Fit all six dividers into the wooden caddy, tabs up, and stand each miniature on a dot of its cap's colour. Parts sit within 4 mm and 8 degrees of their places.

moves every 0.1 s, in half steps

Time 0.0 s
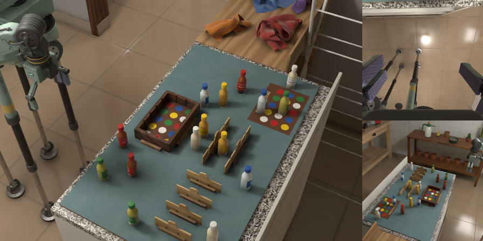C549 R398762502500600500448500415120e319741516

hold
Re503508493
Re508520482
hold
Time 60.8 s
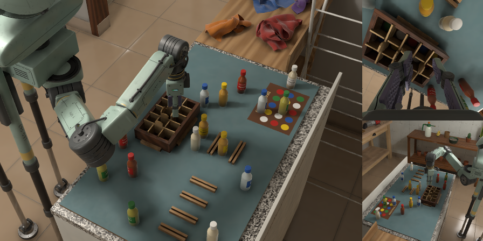C549 R494786510500600501505501400036e440749442

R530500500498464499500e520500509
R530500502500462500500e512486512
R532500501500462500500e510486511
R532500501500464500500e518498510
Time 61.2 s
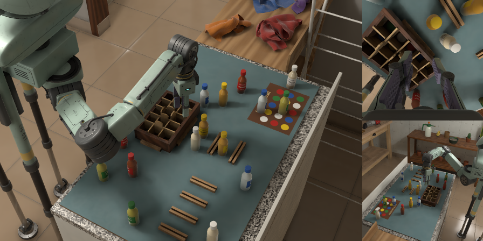C549 R500786510500600500532500405036e443748444

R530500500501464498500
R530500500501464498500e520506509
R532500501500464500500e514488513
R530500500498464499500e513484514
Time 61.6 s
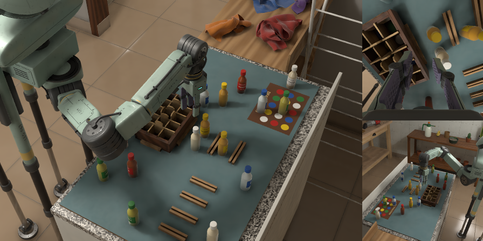C549 R508786510500600501559501419036e447748446

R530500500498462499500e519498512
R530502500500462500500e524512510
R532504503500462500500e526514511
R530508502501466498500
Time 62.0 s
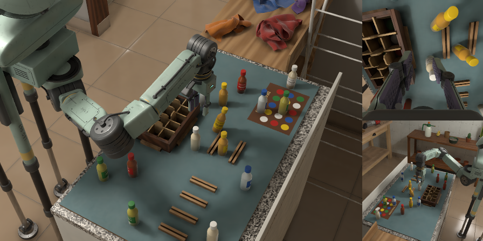C549 R515787510500600500579500439036e452749449

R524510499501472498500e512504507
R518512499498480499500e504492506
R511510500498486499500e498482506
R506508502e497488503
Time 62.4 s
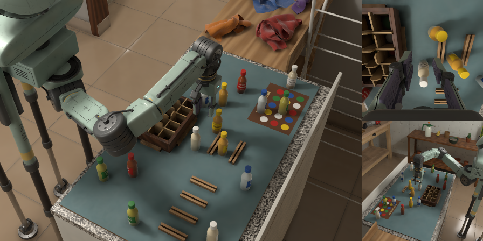C549 R518789510500600500587500451036e454748450

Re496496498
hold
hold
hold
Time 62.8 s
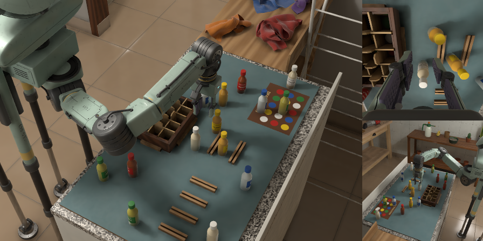C549 R518789511500600500587500451036e454748450

hold
hold
R515488506
R531480513
R548486521
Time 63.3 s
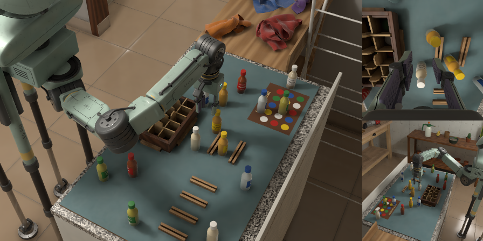C549 R520788511500600500587500450036e456747452

R555502524
R540514517
R521518511e512502512
hold
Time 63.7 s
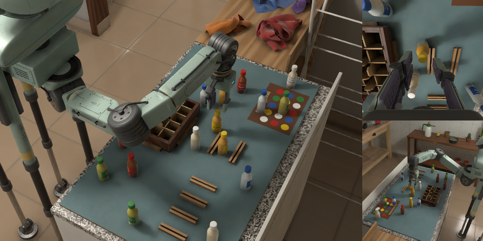C549 R530789515500600500587500450036e463748458

hold
R500500500
hold
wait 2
R498516499
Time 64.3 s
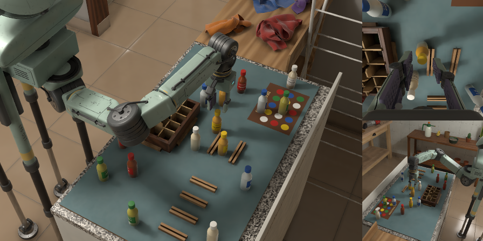C549 R530789515500600500587500450036e463747458

R496532498
R499534497
R501524498500500500464
R500512500
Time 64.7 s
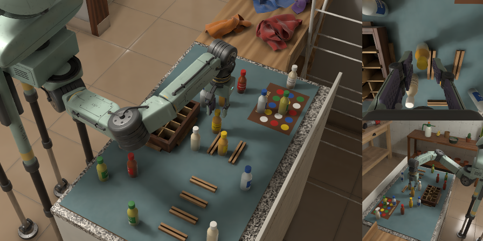C549 R530795515500600500587500451034e463751456

R500506500
R500502500
hold
hold
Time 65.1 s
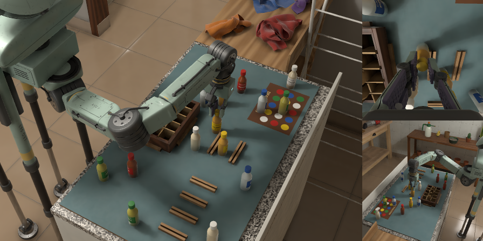C549 R530796515500600500587500451018e463751456

R500480500
R497456501e497476507
R488428502e492460509
R475410502e486456507
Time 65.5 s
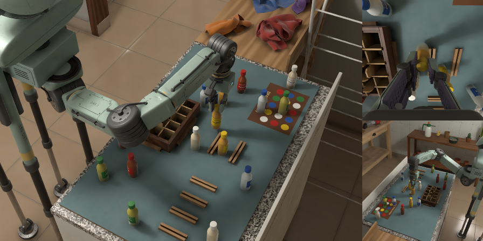C549 R529788515500600500587500451018e462747457

R455408503e474456500
R433418504e463458491
R413440506e452468479
R399456507e446476473
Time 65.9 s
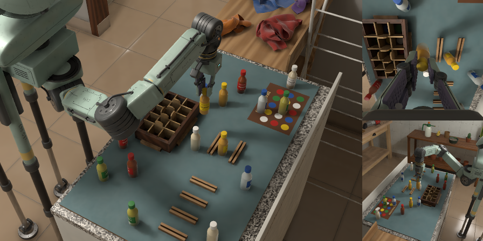C549 R516771516501600500587499451018e455738456

R388476506e443488467
R387492506e443494467
R388502506e444500467
R390508507e445502470
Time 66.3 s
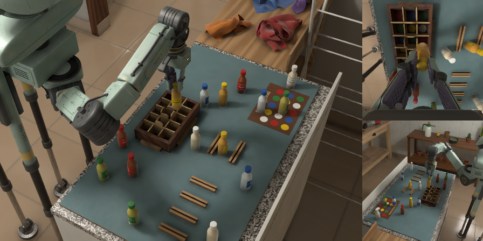C549 R495768518501600500587499451018e442736449

R404526507e452512471
R419546507e462520473
R446552505e475524476
R475542502e489520484
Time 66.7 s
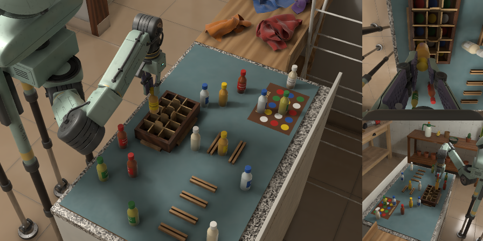C549 R475775520501600500587499451018e433739443

R491530501e497514492
R498518499
hold
hold
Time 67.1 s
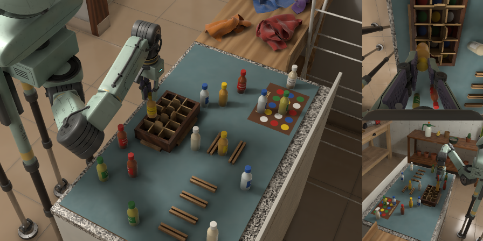C549 R474780520500600500587500451018e433741442

hold
R498516499
R498532499
R498546499
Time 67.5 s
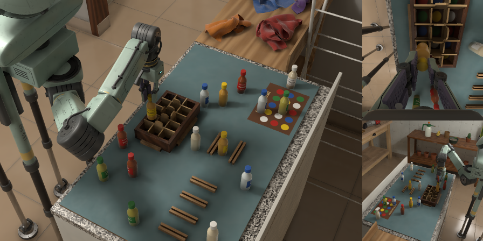C549 R474783520500600500587500451018e433743442

R500548500
R500542500
R500534500e498512495
R500522500e495504496
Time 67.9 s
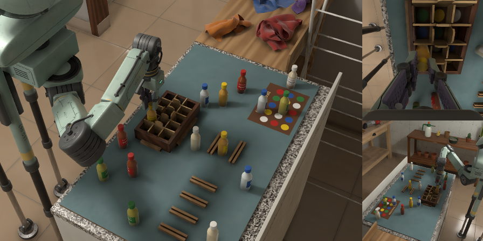C549 R474792520500600500587500451018e434747440

R500512500
hold
hold
hold
R500500500500500500510
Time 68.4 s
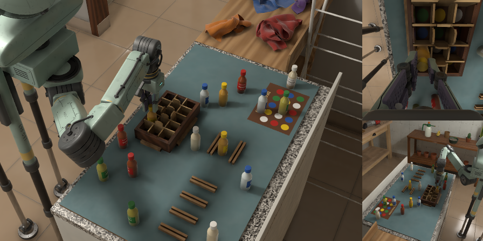C549 R474794520500600500587500451018e433747440

R500500500500500500509
hold
hold
R500490500
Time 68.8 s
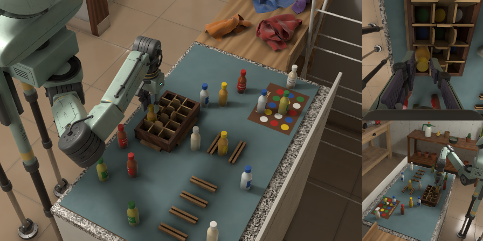C549 R474794520500600500587500451027e433747440

R500472500
R506458496
R517456490
R541466476500500500509
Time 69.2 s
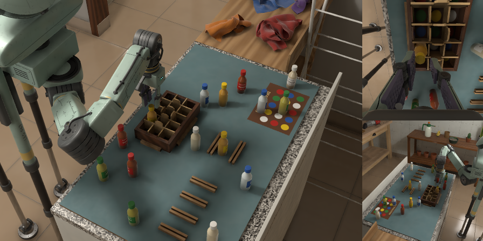C549 R475787519500600500587500451027e433745441

R567482461e508504501
R585494449e513510501
R591500445e519514502
R591500445e524514504
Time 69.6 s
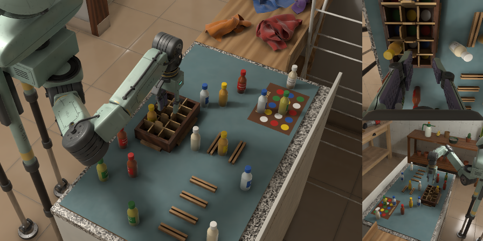C549 R491784509500600501587501451036e436747441

R591500445e527512507
R582510450e525510508
R564524462e510494507
R543528475e499482506
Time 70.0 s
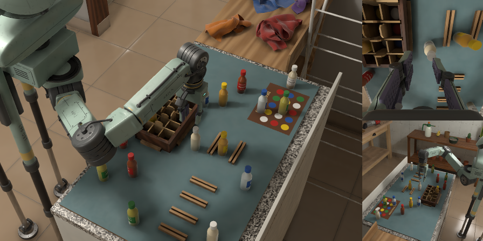C549 R508786498499600501587501451036e441748443

R521524487e497490503
R506516496
hold
R500502500
